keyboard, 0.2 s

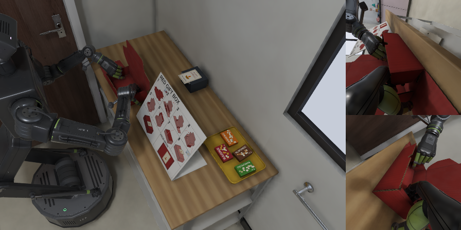R -173 1159 1006, 43 88 19, -42 1 91, 65, tips 16 5 124, 21 86 126, 4 83 126, -12 84 122, -29 85 110. L -282 1160 1198, 60 71 36, -51 0 86, 26, tips 16 -18 125, 15 -75 125, 7 -44 68, -10 -41 60, -22 -40 54. Base. Camera 1188, 2 79 61, 100 -3 0

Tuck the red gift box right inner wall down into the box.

R> a3 r2 s2 k3 j2 z21 thumb -1 3 1 index 0 -1 0 middle 0 3 0 ring 0 1 -1 little 1 4 -1 L> z3 middle -1 0 1 ring 0 0 -1
